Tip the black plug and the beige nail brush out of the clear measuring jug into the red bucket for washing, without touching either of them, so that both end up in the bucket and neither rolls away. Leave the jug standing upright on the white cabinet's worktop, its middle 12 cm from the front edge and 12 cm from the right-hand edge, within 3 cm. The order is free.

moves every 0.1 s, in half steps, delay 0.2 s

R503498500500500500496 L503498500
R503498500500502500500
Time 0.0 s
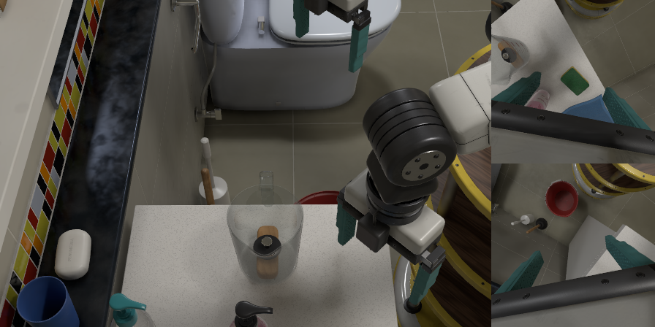C553 R522698457500600500569500427110e604601475 L532698354500600500568500427110e616616378

R503498500500506500493
R504500499501514499500
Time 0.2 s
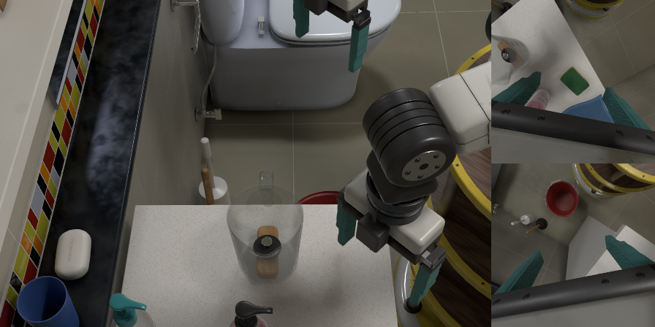C553 R522698457500600500568500427110e604601475 L532698354500600500568500427110e616616378

R504500499503524497497
R503500497504530496500
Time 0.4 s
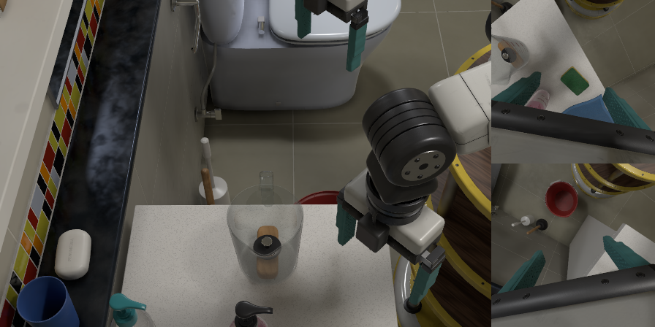C553 R522698457501600500566500425103e604601475 L532698354500600500568500427110e616616378

R501500496503534494496
R500500494503536494500
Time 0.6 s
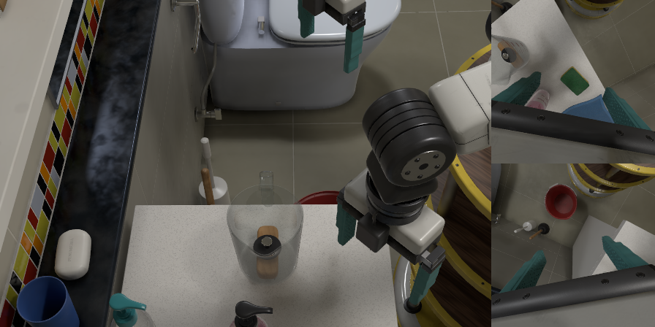C553 R522699457502600502558500418100e603601474 L532698354500600500568500427110e616616378

R501500493503536494497
R501502493503536494500
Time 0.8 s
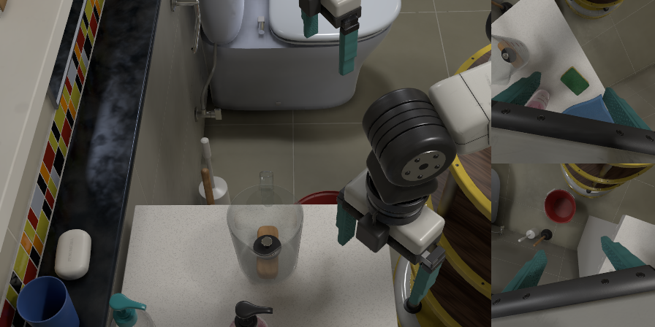C553 R522699456505600502546500411096e601601474 L532698354500600500568500427110e616616378

R501502493501536496497
R499500490500536494500
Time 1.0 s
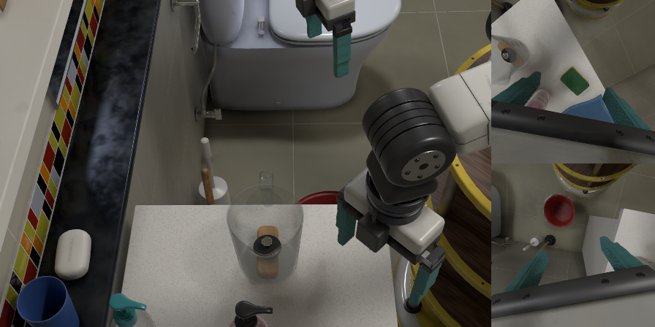C553 R522699456507600503534500406093e599601473 L532698354500600500568500427110e616616378

R497502489501536493497
R497504489501536493500
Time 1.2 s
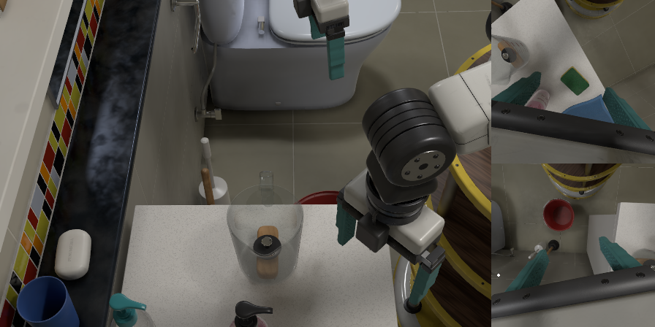C553 R522699455509600502520500402090e597601473 L532698354500600500568500427110e616616378

R497502486499536493496
R497502486499536493500
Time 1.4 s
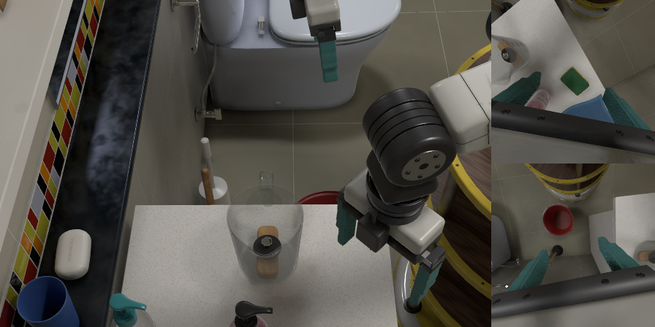C553 R521700453513599501506500400087e594602472 L532698354500600500568500427110e616616378

R494504486499536493497
R493504484499534493500
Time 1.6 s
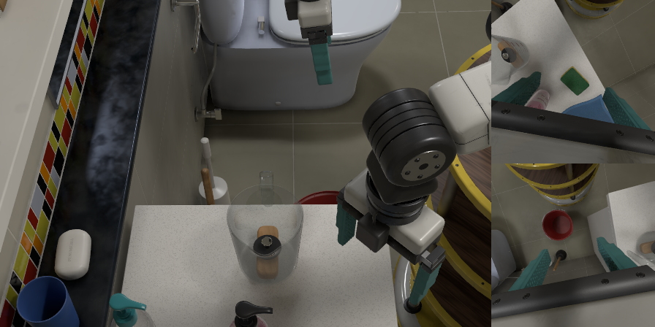C553 R520700452515599499492500400083e591602472 L532698354500600500568500427110e616616378

R491506483499534493497
R490506479497536492500
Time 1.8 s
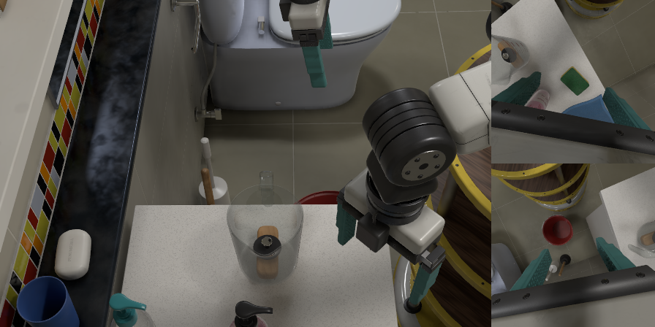C553 R519701450519598496475500403080e587603471 L532698354500600500568500427110e616616378

R490506479496536493496
R489506477496536493500
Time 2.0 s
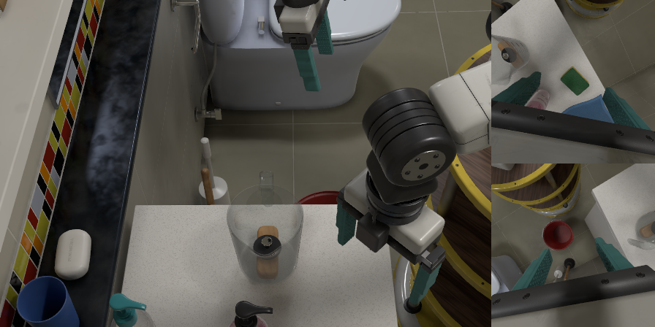C553 R518702448520598493465500406077e586603471 L532698354500600500568500427110e616616378

R487506476496536493497
R487508473493534493500
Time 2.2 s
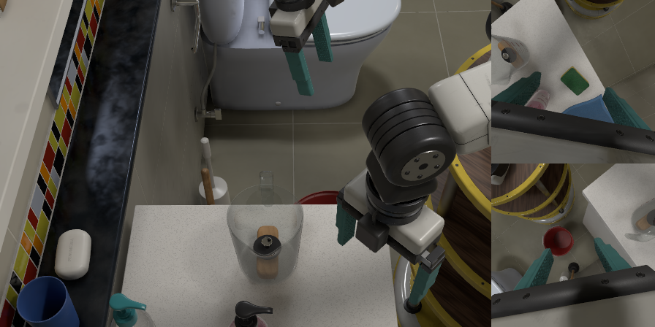C553 R516702446522597489453500412073e583604471 L532698354500600500568500427110e616616378

R486508472493534493497
R484508473494536494500
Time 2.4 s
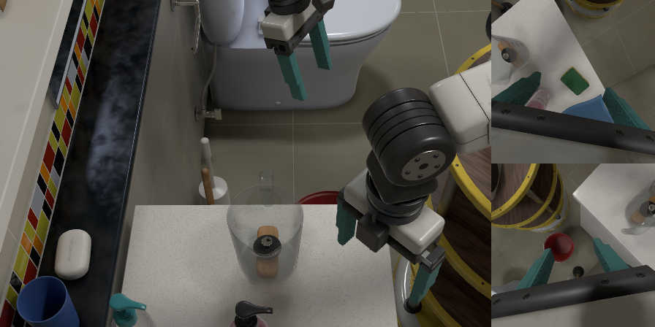C553 R515703443523596484441501419070e580605470 L532698354500600500568500427110e616616378

R483510472493536496496
R481510468491534494500
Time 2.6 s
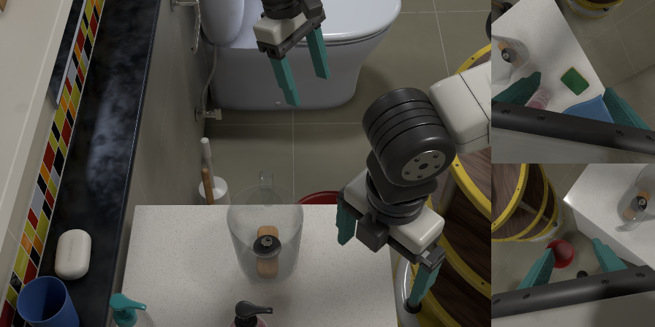C553 R513705440523595479431501428067e578605470 L532698354500600500568500427110e616616378

R479510468491534494497
R479510468490536496500
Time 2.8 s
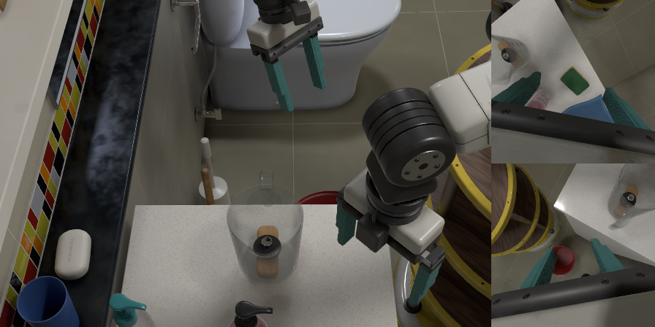C553 R510706436522594473421500438063e576606470 L532698354500600500568500427110e616616378

R480510466490536496500
R479512465490534496500
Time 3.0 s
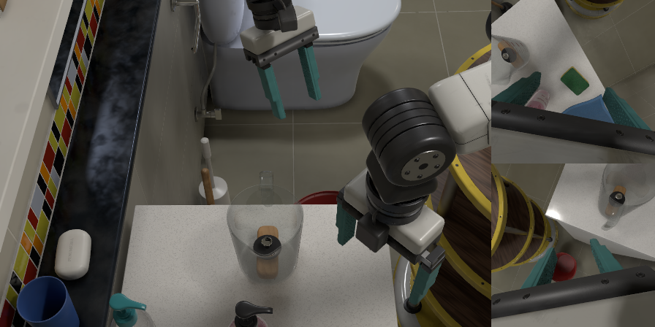C553 R508707433520592467414501449060e574607469 L532698354500600500568500427110e616616378

R474514463489534497500
R474512463490536499500
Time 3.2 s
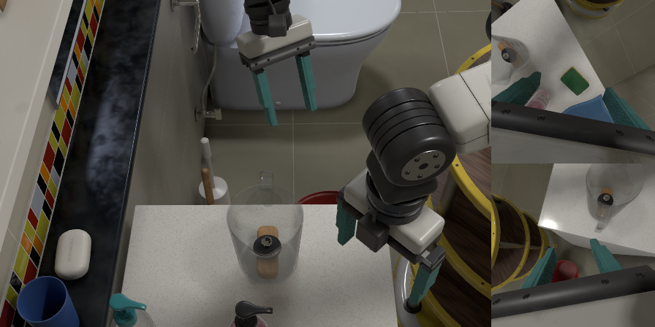C553 R505709429517591461408501461060e572607469 L532698354500600500568500427110e616616378

R474512463489536500500
R476512465489534500500
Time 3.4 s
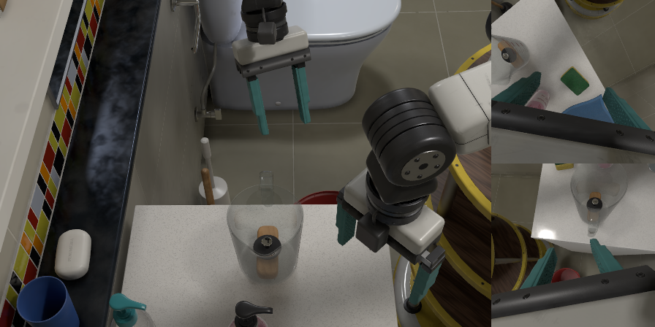C553 R502710425513589456403501474060e571608469 L532698354500600500568500427110e616616378

R476512468489530500500
R482508473492524500500
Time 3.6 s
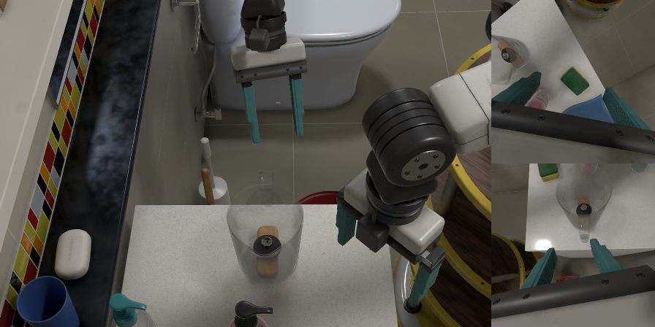C553 R499712421507587451401500487060e570608469 L532698354500600500568500427110e616616378

R490504482494516500500
R496500490
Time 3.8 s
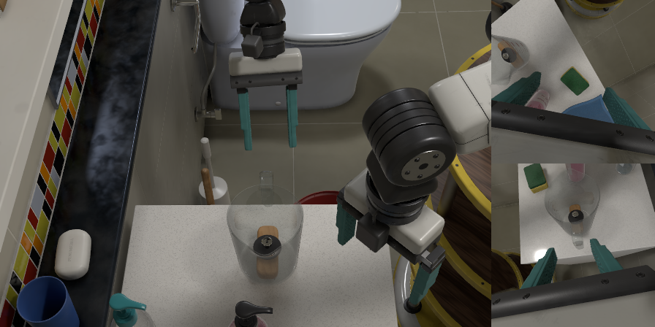C553 R496714417501585447400501500060e569609468 L532698354500600500568500427110e616616378

R500500497499502501500
R503498500
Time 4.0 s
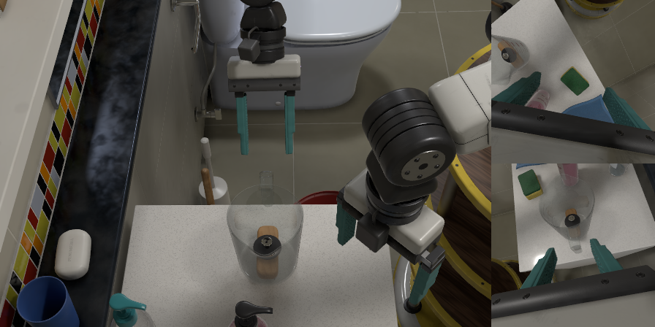C553 R495714415499584446400501503060e569609468 L532698354500600500568500427110e616616378

hold
hold
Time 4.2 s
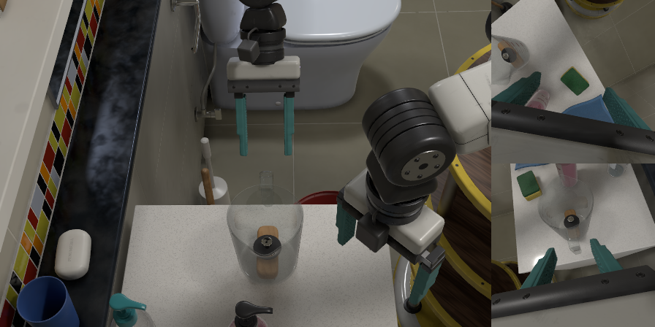C553 R495714415499584445400500503060e568609468 L532698354500600500568500427110e616616378

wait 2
R506496500
hold
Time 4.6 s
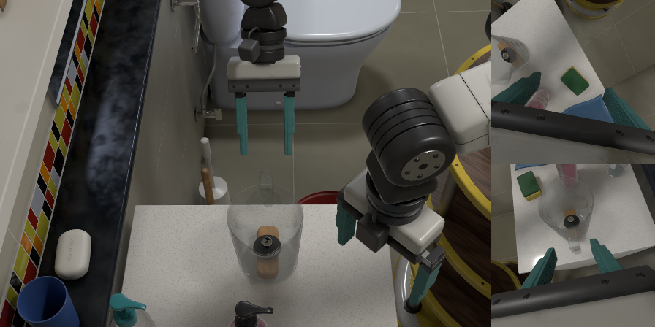C553 R495714415498584445400500503060e569609468 L532698354500600500568500427110e616616378

hold
hold
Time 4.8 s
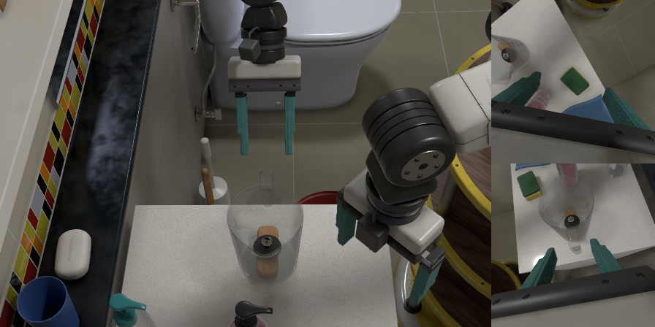C553 R495714415498584445400500503060e569609468 L532698354500600500568500427110e616616378

R503510497
R503524494497500500500
R501546484492500500500
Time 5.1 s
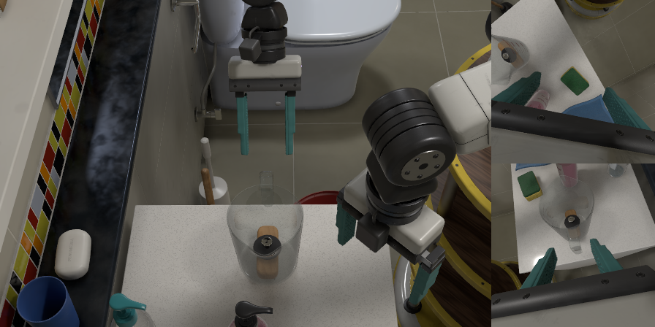C553 R495714415498584445400500503060e569609468 L532698354500600500568500427110e616616378

R500562475487500501500
R500570466487498501500e442532504
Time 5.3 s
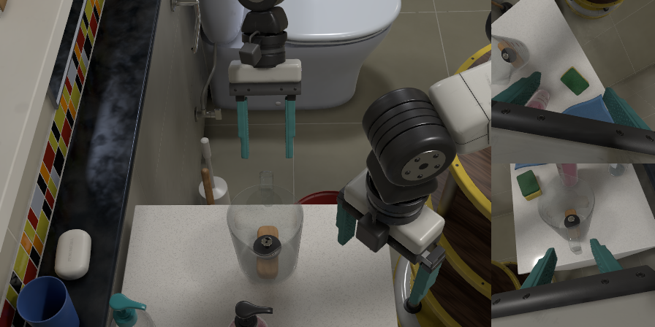C553 R495716415499583445400501503060e567609468 L532698354500600500568500427110e616616378

R503570466490500501500
R503560472493500501500
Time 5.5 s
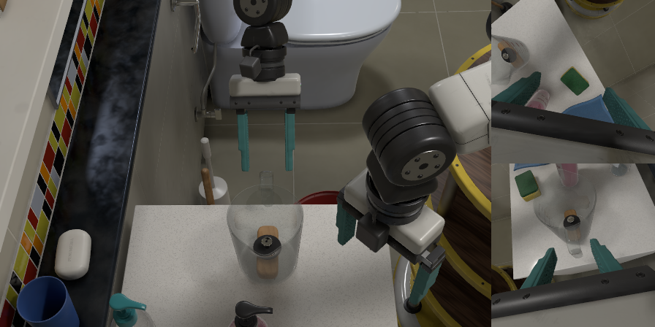C553 R495723412499581441400501503060e562612468 L532698354500600500568500427110e616616378

R503544480496500501500
R501526487
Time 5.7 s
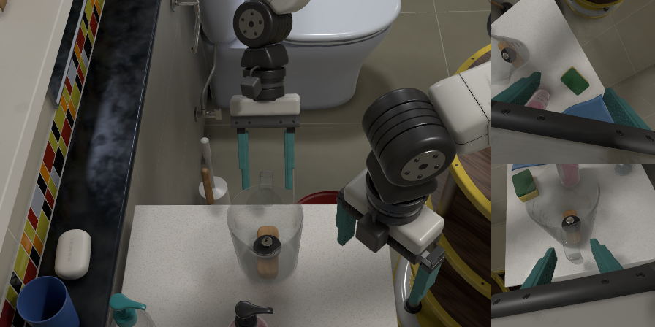C553 R495732408499578438400500503060e556616468 L532698354500600500568500427110e616616378

R501512493
R503504497
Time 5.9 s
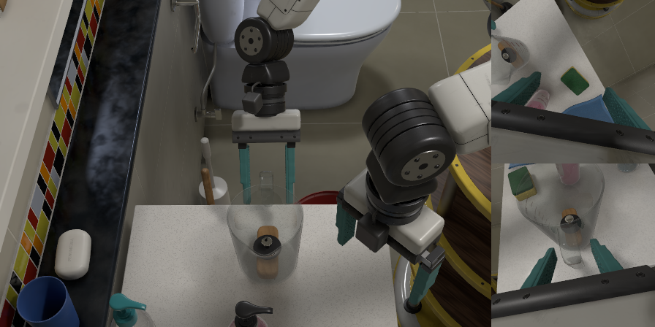C553 R495737406499577436400500502060e552619468 L532698354500600500568500427110e616616378

hold
hold
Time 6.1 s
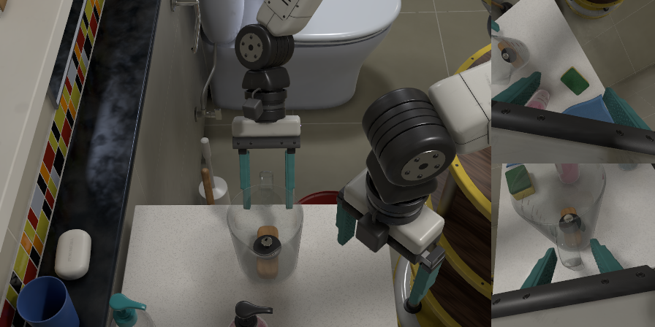C553 R494739405498577436400500503060e550620468 L532698354500600500568500427110e616616378

R503498500500500500460
R503498500500500500460
R503498500500500500460
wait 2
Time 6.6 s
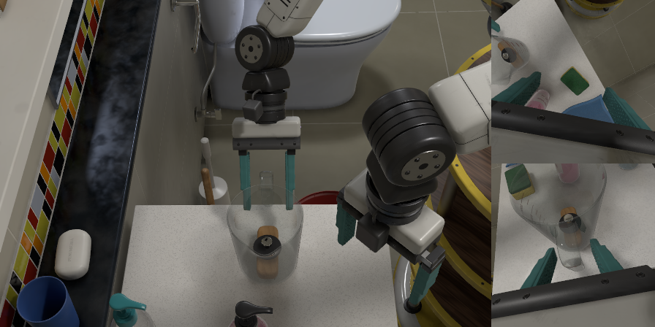C553 R495739405498577436400500503060e550620468 L532698354500600500568500427110e616616378

R503498500499500501460
R503498500499500501474
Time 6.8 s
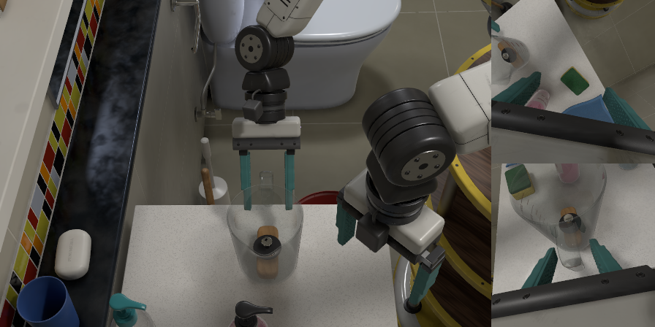C553 R495739405499577436400500503037e550620468 L532698354500600500568500427110e616616378

R503498500500500500500
hold
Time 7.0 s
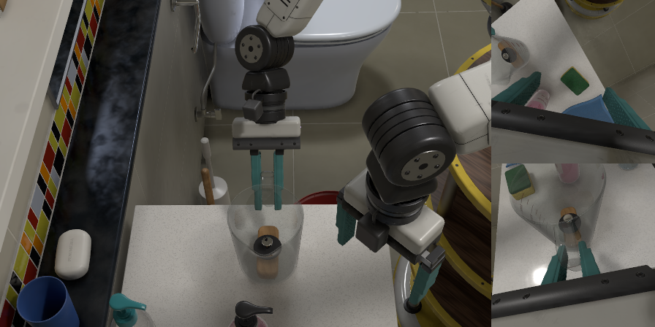C553 R495739405498577436400500503022e550620468 L532698354500600500568500427110e616616378

hold
R503496500
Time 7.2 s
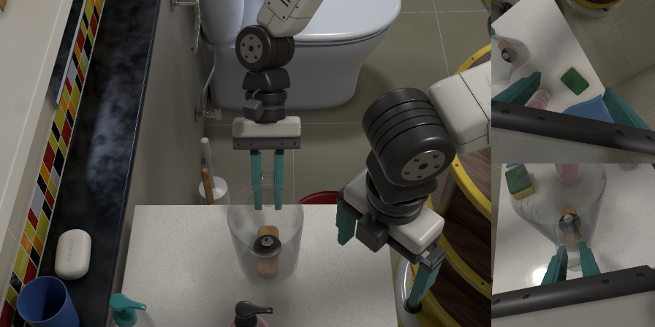C553 R495739405498577436400500503022e550620468 L532698354500600500568500427110e616616378

R503488500
R506474500
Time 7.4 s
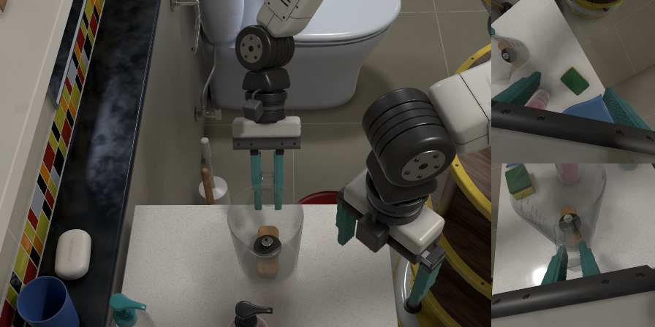C553 R495739405498577436400500503022e550620468 L532698354500600500568500427110e616616378

R510454499
R514442500
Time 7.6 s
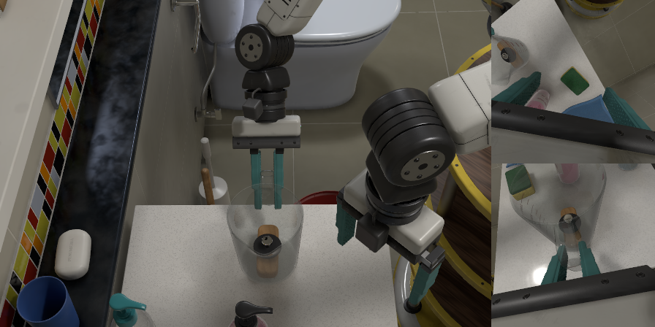C553 R495738405498577436400500503022e551619468 L532698354500600500568500427110e616616378

R516450499
R514466500
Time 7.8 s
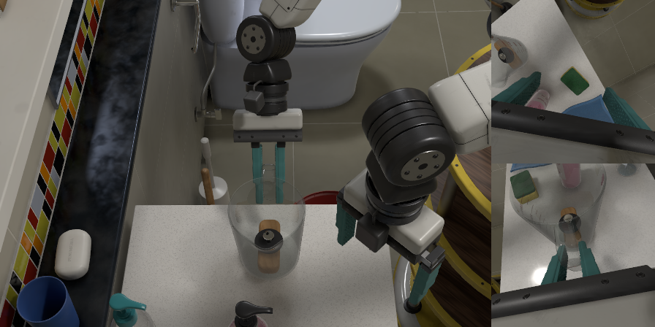C553 R496732405498577436400500503022e554617468 L532698354500600500568500427110e616616378

R508482500
R506492500
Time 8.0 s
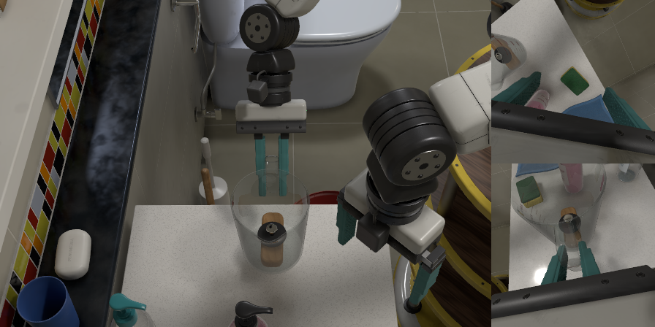C553 R497728405498577436400500503022e558614468 L532698354500600500568500427110e616616378

hold
R503496500497500500500
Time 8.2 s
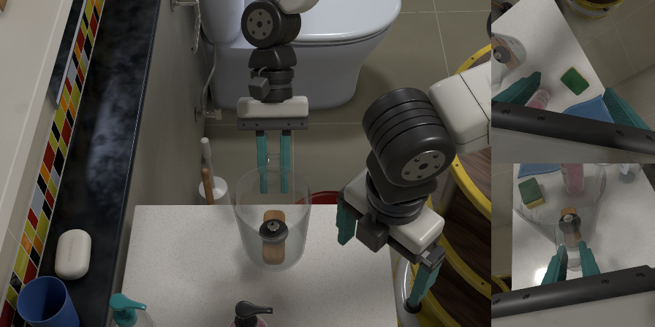C553 R497727405498577436400500503022e560613468 L532698354500600500568500427110e616616378

hold
hold
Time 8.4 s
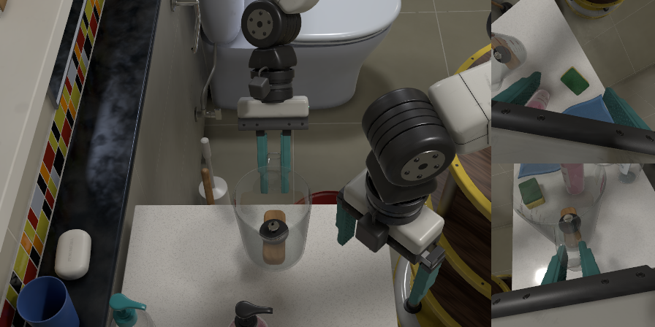C553 R498726405499577436400500503022e560613468 L532698354500600500568500427110e616616378

R504494513499496501500
R506490528500490500500
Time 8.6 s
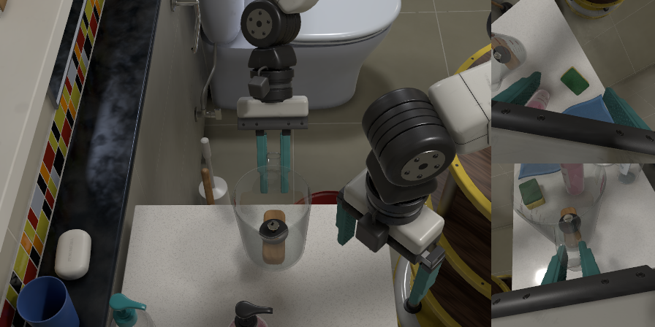C553 R497726405499577436400500503022e560613468 L532698354500600500568500427110e616616378

R506484554503482500500
R506480576504474501500
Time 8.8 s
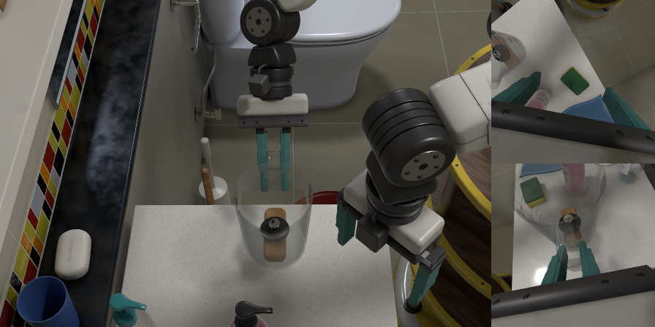C553 R498726407500577436400500500022e560613468 L532698354500600500568500427110e616616378

R507480592504468501500
R506484599507466501500
